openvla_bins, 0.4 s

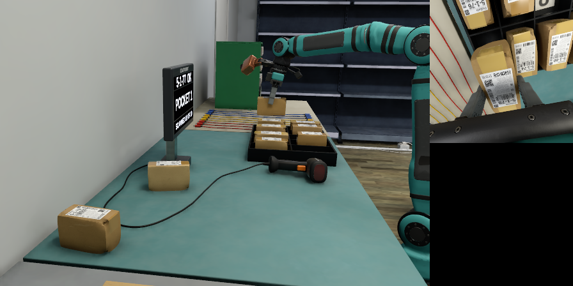R 242 -184 1605, -22 94 27, -14 25 -96, 55. Camera 1219, 2 -97 -26

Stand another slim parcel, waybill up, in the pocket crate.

129 128 133 128 128 128 119
